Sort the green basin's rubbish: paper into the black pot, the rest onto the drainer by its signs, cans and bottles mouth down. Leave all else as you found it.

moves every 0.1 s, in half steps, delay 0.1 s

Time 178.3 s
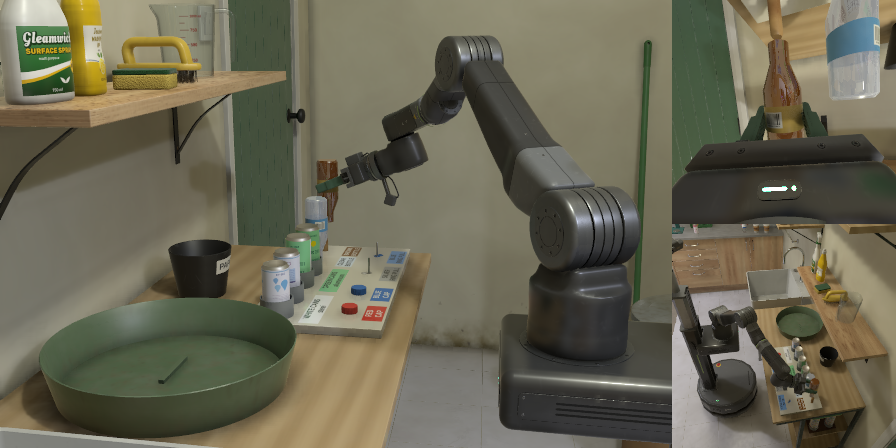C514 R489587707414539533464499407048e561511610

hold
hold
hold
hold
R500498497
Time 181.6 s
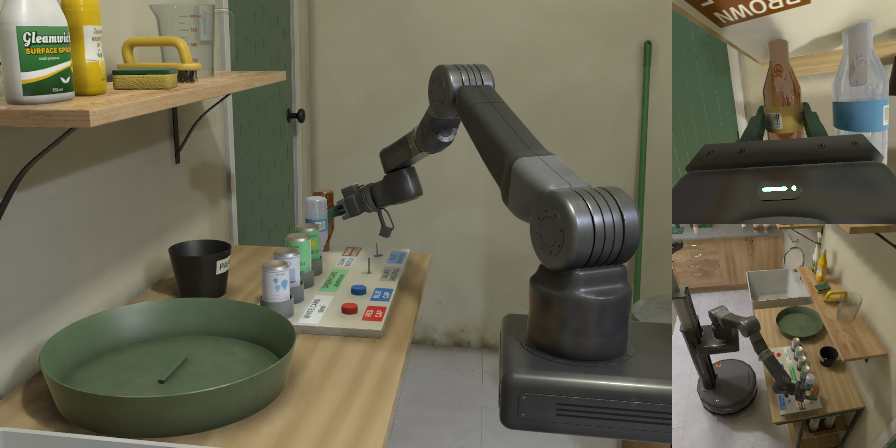C514 R488604706414538534463500407048e560522616

hold
hold
hold
hold
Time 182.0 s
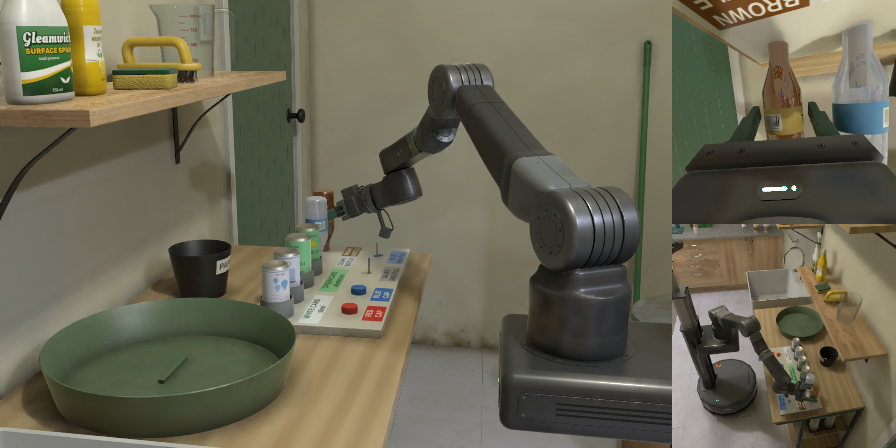C514 R488605706414538534463500407068e559522616

hold
hold
hold
hold
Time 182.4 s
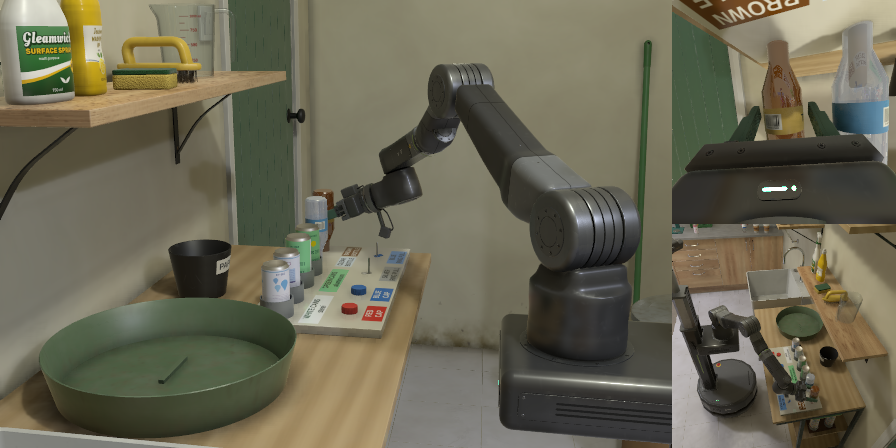C514 R488605706414538534463500407068e559522616

hold
hold
hold
hold
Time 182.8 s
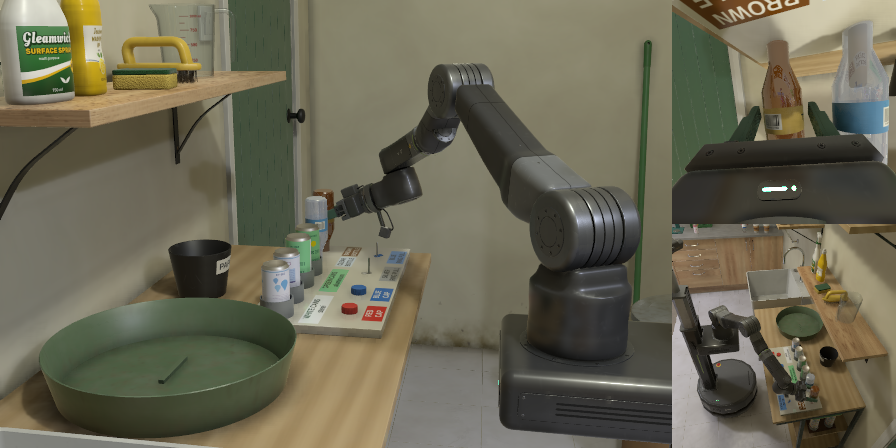C514 R488605706414538534463500407068e559522616

hold
hold
hold
hold
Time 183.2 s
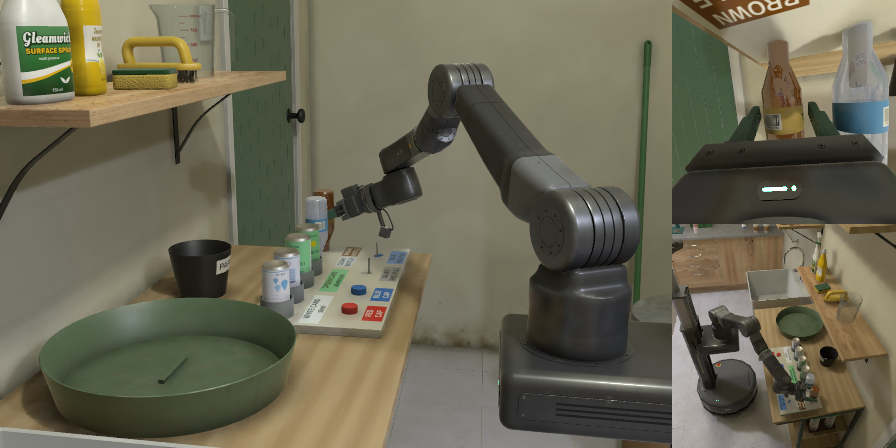C514 R488605706414538534463500407068e559522616

R517486493
R535472485
R558454475496502495500
R573444465492506488500
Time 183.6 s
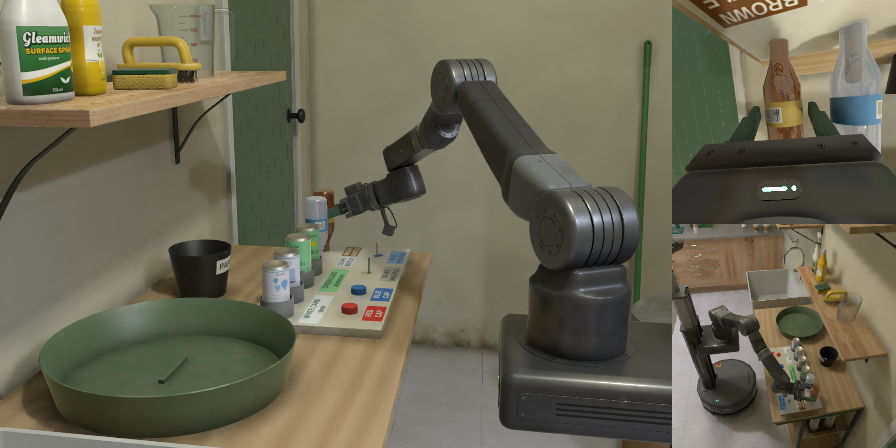C514 R492601704414539534463500407068e563515613

R577432448489512478500
R569426434486512469517
R552428420487502467500
R534436414487492467500
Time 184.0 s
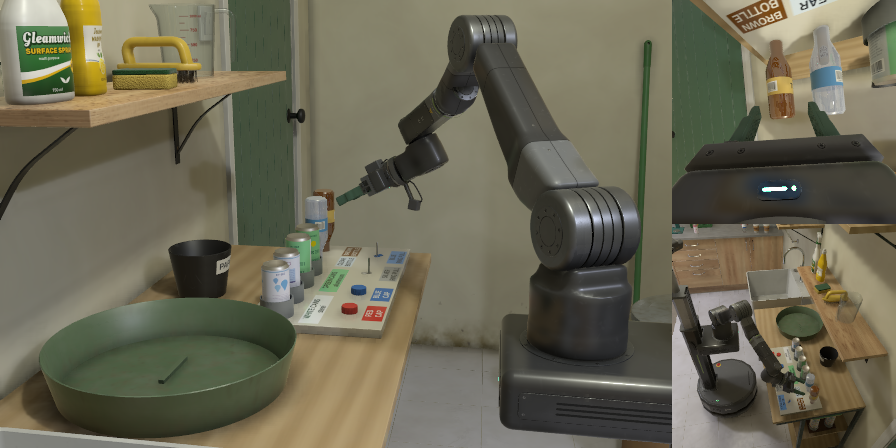C514 R508587693425555536457499410068e567492598

R518450423489488472500
R510462435493490480500
R504476456495494488500
R502484475498496494500
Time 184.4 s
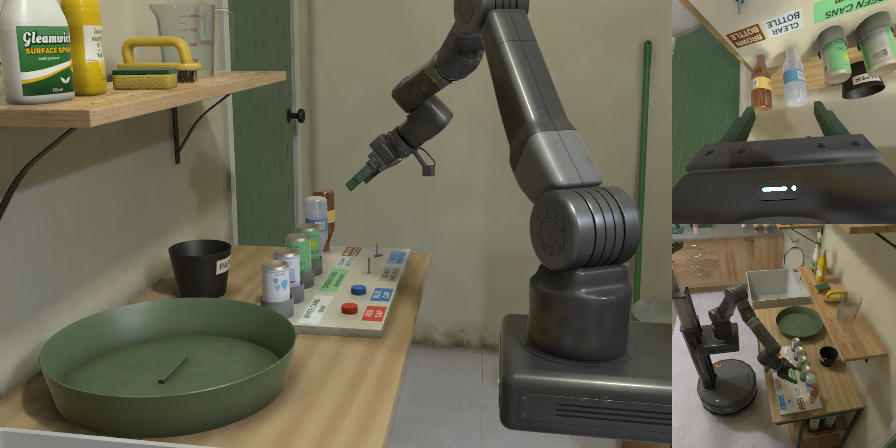C514 R511577678433569527463500407085e567482587

R501492489
hold
R500498497
hold
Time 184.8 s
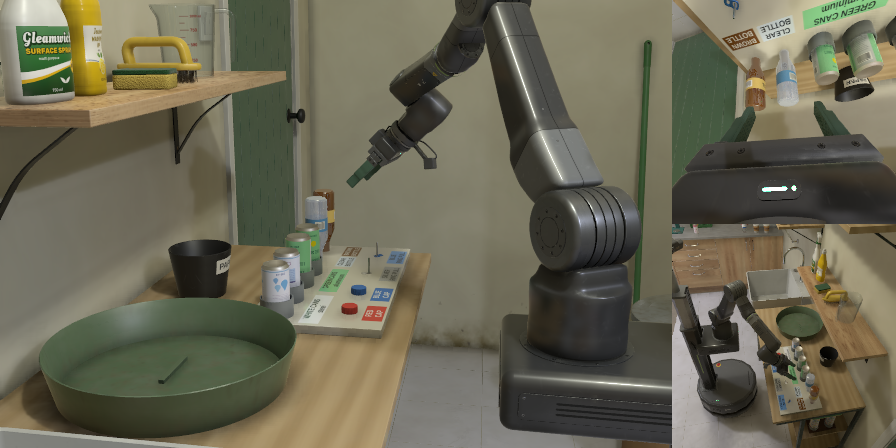C514 R511576676434571525464500407085e567481586

hold
hold
hold
hold
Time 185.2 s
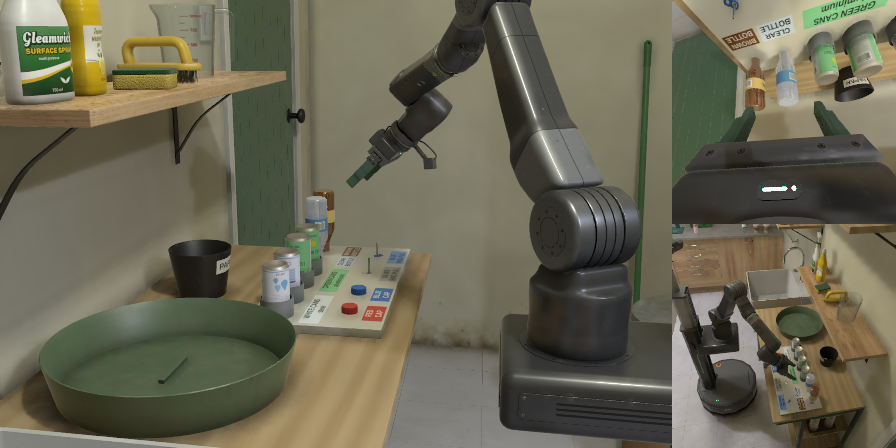C514 R511576676434571525464500407085e567481586

hold
hold
hold
hold
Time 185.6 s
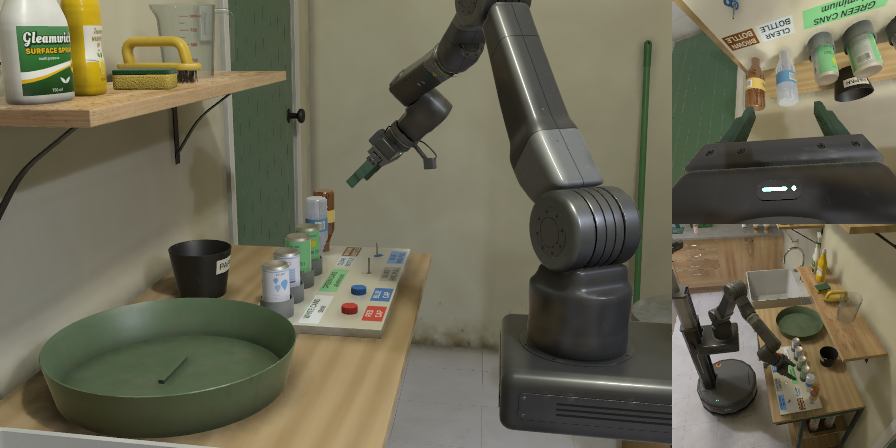C514 R511576676434571525464500407085e567481586

done
